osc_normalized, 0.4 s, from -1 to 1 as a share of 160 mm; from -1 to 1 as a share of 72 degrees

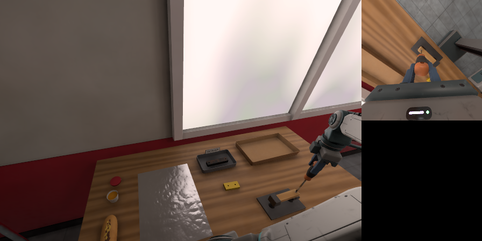R 236 -509 256, -2 1 -100, -73 68 2, 32. Base. Camera 7 126 769, 78 -24 -57, -29 -96 0

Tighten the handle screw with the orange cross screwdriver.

[0.012, -0.001, -0.001, -0.012, 0.000, -0.561, 1.00, 0.000, 0.000, 0.000]
